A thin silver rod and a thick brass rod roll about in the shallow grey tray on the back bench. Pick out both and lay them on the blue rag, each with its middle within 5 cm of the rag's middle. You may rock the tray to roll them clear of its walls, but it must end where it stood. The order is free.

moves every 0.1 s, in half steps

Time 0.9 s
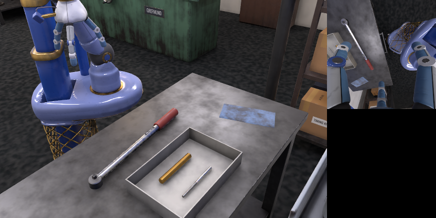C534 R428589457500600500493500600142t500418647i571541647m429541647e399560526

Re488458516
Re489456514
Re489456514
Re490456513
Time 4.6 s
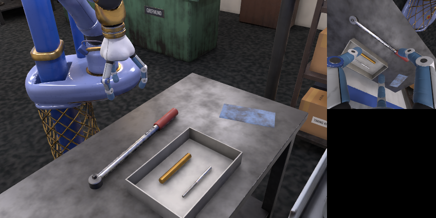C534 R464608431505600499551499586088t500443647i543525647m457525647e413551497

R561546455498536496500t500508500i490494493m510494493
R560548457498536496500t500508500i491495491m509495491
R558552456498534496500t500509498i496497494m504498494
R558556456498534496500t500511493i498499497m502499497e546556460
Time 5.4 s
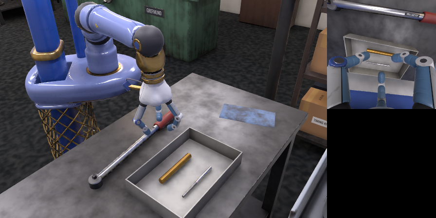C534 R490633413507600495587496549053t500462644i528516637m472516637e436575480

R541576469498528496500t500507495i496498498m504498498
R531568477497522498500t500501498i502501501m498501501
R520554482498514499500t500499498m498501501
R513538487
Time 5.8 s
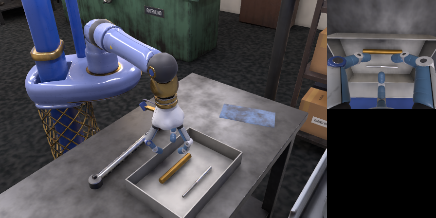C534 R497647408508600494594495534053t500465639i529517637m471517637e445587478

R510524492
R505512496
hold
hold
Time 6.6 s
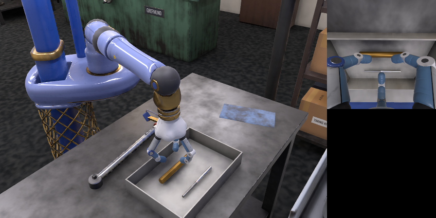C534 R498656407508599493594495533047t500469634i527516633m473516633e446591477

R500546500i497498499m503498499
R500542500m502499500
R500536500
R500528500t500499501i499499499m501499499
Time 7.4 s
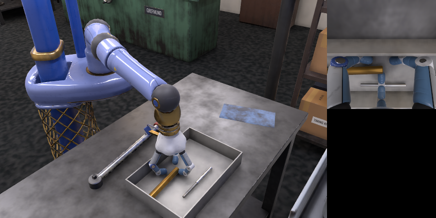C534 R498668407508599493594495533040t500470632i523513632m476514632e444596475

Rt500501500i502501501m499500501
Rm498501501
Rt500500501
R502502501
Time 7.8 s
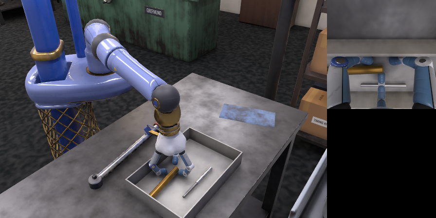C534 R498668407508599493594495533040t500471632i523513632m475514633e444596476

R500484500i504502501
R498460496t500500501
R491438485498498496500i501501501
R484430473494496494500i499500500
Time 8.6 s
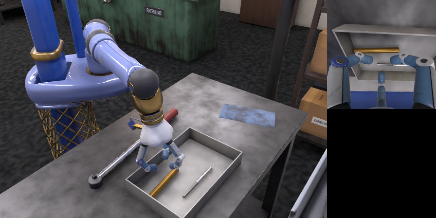C534 R491651395518598487592489538042t500471633i525515633m475515633e441593475

R486498477
R493498489498500499500
hold
hold
hold
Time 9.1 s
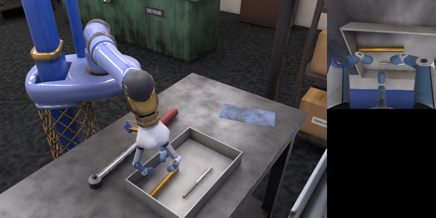C534 R489651392519597485591488539042t500471633i525515633m475515633e442595475

R498522499500498500500
R497546498
R498556499
R500552500
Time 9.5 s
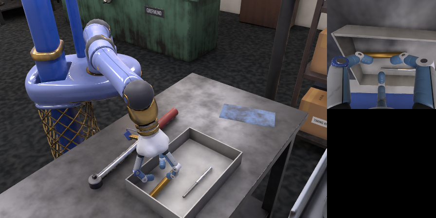C534 R489658392519597485591488540042t500471633i525515633m475515633e440597474

R499544502
R500536500
R500526500
R500518500
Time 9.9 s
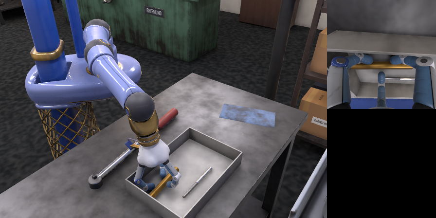C534 R489666392519597485591488540042t500471633i525515633m475515633e438601473

R500510500
R500508500
Ri501499501
Rt500499501
Rt500502501i499498501m502499500
Rt500504501i497497501m504497500
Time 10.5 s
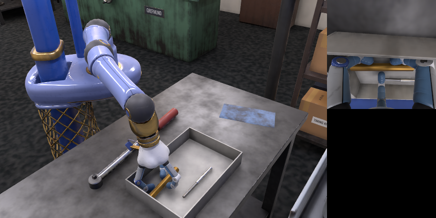C534 R489667392519597485591488540040t500473632i524515632m475514633e438601473

hold
Rt500503501i497497501m504498500
Rt500502501i497497501m505498500
Rt500502501i497497501m505498500
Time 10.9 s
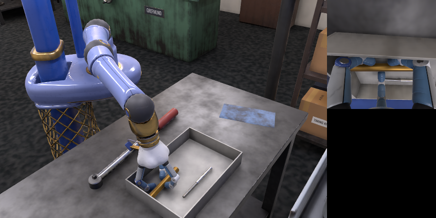C534 R488667392519597485591488540031t500477632i520512632m480512633e438601473

Rt500502501i497497501m504497500
Rt500503501i496498501m500500499
Rt500503500i496498500m499500499
Rt500503500i496498500
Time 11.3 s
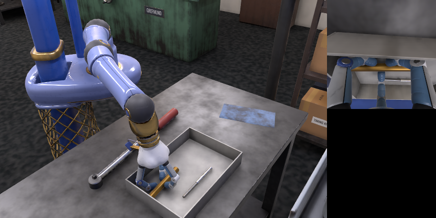C534 R489667392519597485591488540024t500480632i516509632m480511633e438601473

Rt500503500i496498500
Rt500503501i496498501
Rt500503501i496498501
Rt500503501i496498501
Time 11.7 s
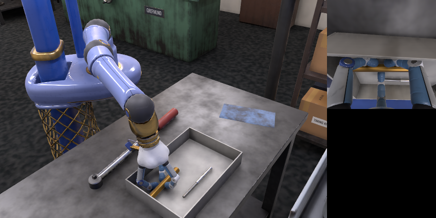C534 R488667392519597485591488540020t500484632i512507632m479511633e438601473

Rt500504500i496498500m501500500
Ri496498500m501500500
Rt500504500i496498500m501500500
Ri496498500
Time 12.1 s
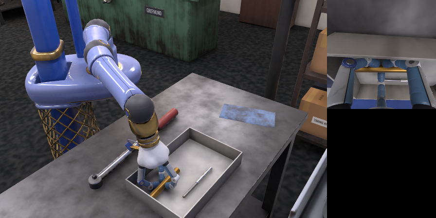C534 R488667392519597485591488540015t500488632i509505632m478512633e438601473

Rt500504500i496498500
Rt500504500i496498500
Rt500504500i496498500m501500499
Rt500504500i496498500
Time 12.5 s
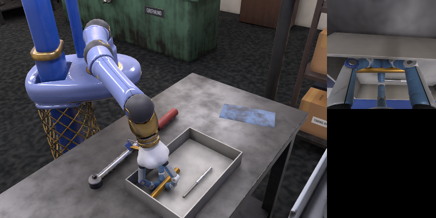C534 R488667392519597485591488540012t500491633i507503633m477513633e438601473

Rt500505500
Rt500502498i496498497m505497497
Rt500507493i489494490m513493492
Rt500512489i483490483m520489487
Rt500513489i482490483m520488486
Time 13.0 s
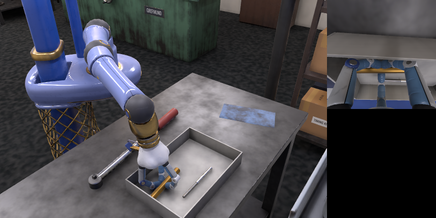C534 R489668392519597485591488540010t500493632i506502631m478512631e438601473

Rt500512491i483491485m519489488
Rt500510492i486493488m516491491
Rt500507494i489495491m512493494
Rt500505497i492497495m509495497
R502500501t500502499i496499498m505497499
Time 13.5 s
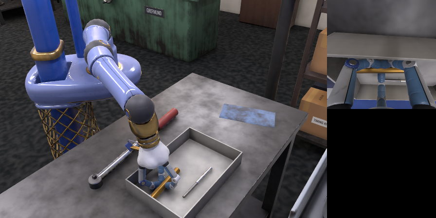C534 R489668392519597485591488540009t500492632i506502632m479512631e438601473

R502490501
R502478501
R502462504
R506446509t500503497i495499496m506497497
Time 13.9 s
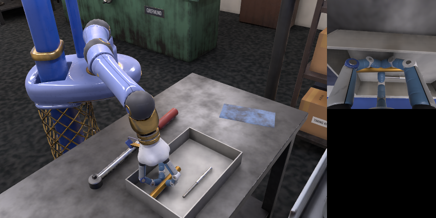C534 R489664392519597485591488540010t500492633i506502633m478512633e438599473

R516430519502506501500t500505497i493498496m507496497
R529424532504512500500t500505496i493497495m508496496e508444517
R546434552504518500500t500506496i492497494
R558450566504524500500t500507495i491497493m509495495
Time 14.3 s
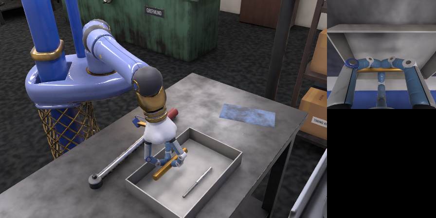C534 R495649399518597485594488532010t500492633i506502633m479512633e439587476

R568470577506528501500i490496493m510494495
R572486582506530501500t500508495i490496492m511494494
R575494584506530501500t500508494i489495491m512493493e523476516
R573496583506530501500e530484516
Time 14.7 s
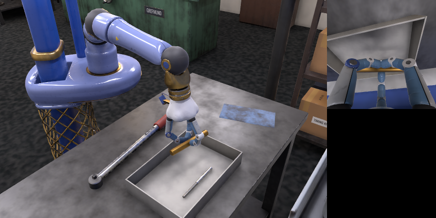C534 R510646416513598486599488510010t500492633i506502633m479512633e442578481

R573498583509532501500t500509493i488494490m513492492e541484521
R573498583509534501500i487494490m514492492e545492518
R573498580506534501500t500510492i487494489m515492491e546500517
R573498580506534501500i486494488
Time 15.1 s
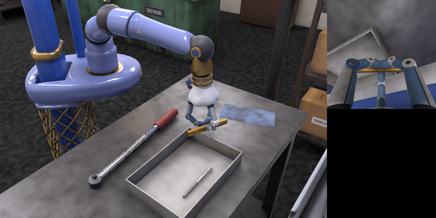C534 R525646434509599488598489485009t500492633i506502633m479512633e451576485

R573496583506534501500t500511492i486493488m516491490
R572496582506534501500t500511491i485493487
R575498581507532500500t500512491i484493486m517490489
R575498581509532501500t500512490i484492485m518490488
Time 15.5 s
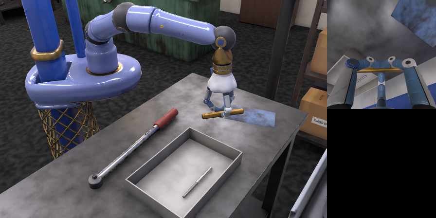C534 R539646450505599491593492463009t500492633i506502633m479513633e464577491

R575498581506532501500i483492485m518489488e565528535
R572500582506532501500t500513490i483492484m519489487
R572504582506532501500t500513489i482491483m520488486
R571510579504530500500t500514489
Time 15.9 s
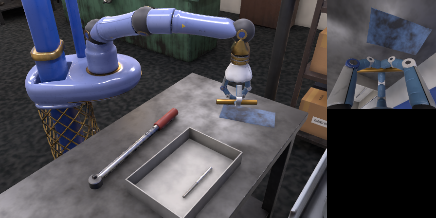C534 R557646470502600496579496439009t500493633i506502632m479513633e479584500

R567530574504528500500i482491482
R559548564504526500500
R543562548504522500500
R527564528503516499500
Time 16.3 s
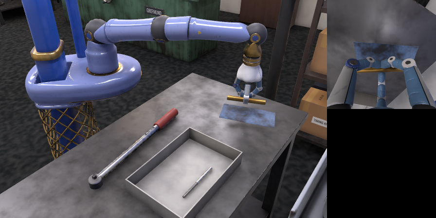C534 R569656484500600500566499425009t500493633i506502632m479513633e492596512

R513554513500510500500
R506542506
R503528502
R500520500
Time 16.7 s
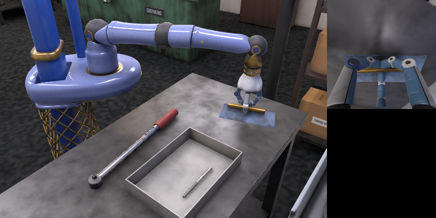C534 R571666486500600500563500422009t500493633i506502632m479513633e494602514

R500510500
Rt500514489i481491483m521488486
hold
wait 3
Rt500508495i488494491m516490492
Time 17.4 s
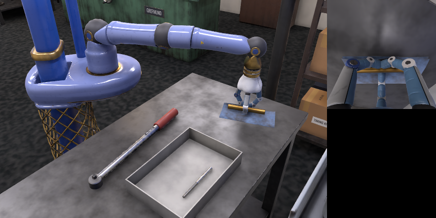C534 R571667486501600499563499422009t500493632i505502632m479513632e494602513

R500502500t500484510i510507508m499500507
Rt500462514i530519513m482510512
R500502500t500457512i536523512m475515512
Rt500464507i540525508m474515508
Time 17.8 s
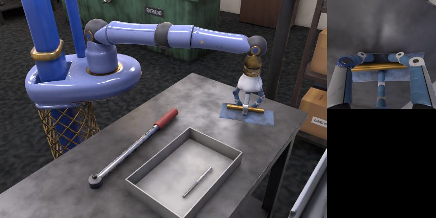C534 R571666485501600499563499422046t500471642i524513642m468519643e494602514

R499504502t500465503i535522503m478513504
R502502501t500471499i531520500m481511502
R500490500t500483498i526516497m486508500
R497472498500500500500t500502500i513507498
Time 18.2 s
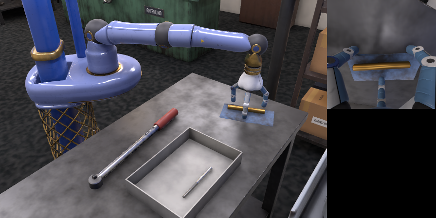C534 R571663486501600499563499422118t500435644i562537645m444532647e494601514

R492450490t500508502i493495501m500499500
R485436482501504498500i486491502m507496500
R474434463499512497500i487492502m508495500
R457438440499518494500m506497500
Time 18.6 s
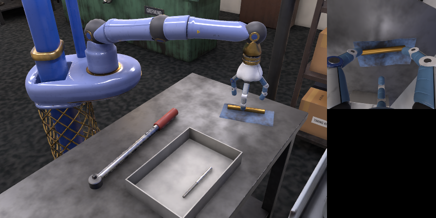C534 R568652481502600499560498420101t500443646i551530646m448530647e490594510

R446456424497520493500m503498500
R439476416496522491500
R439490413496524491500
R439496413498526492500
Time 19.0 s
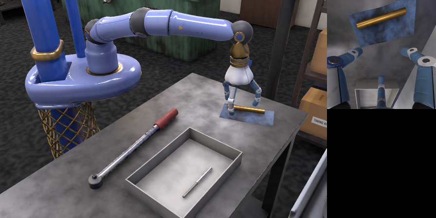C534 R554646461509599495543492410097t500443646i549529647m451528647e475583497

R439500413497526489500e441476459
R437500412497528489500
R435498411496528491500
R438500410495528490500
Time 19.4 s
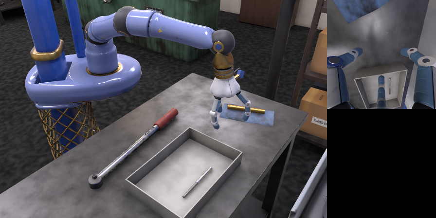C534 R543646444514599491526488404097t500444646i549528647m451528647e463580489

R440500411495526490500
R439498413496526491500
R439500413496526491500
R439500413495526490500
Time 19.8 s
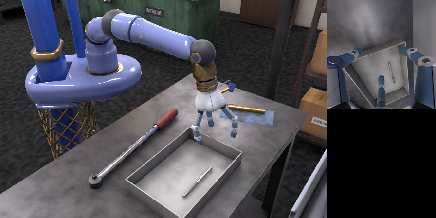C534 R530646425519597485505484401097t500444646i549528647m451528647e454580484

R439500413495526490500
R440500414496524491500
R446500420495520492500
R453500431497518493500
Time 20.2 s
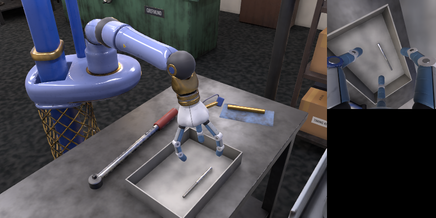C534 R517646406523595479487482403097t500444646i549528647m451528647e448585480

R464500447496512495500
R475500464498510496500
R485500479
R493500489
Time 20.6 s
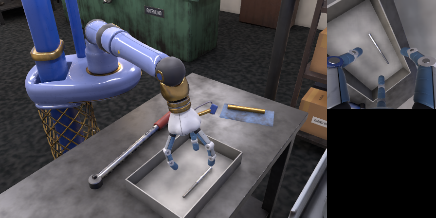C534 R511646397524594477479482404097t500444646i549528647m451528647e449590479

hold
hold
hold
R516506486494500491500
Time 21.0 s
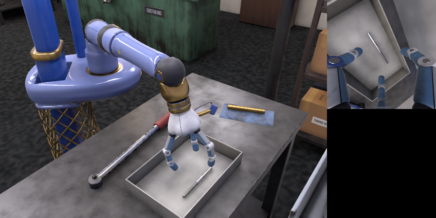C534 R511646397524594476479481404097t500444646i549528647m451528647e449590479

R532512471487498483500
R541518464481498477500
R541522464481498474500
R529532471484498476500
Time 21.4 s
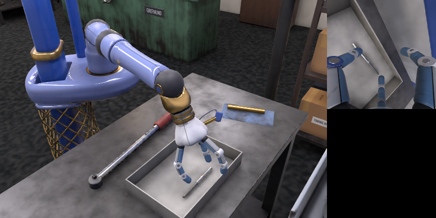C534 R519649390538586467477474406097t500444646i549528647m451528647e448594477

R521540478487500483500
R512538488492500490500
R505534496
R500526500
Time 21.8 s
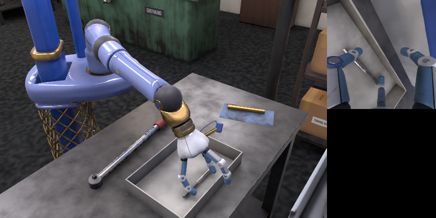C534 R522657387544581462475471408097t500444646i549528647m451528647e445598475

R497520501
R494512506
R489504510
R484498514t500499500i499499500m501499500
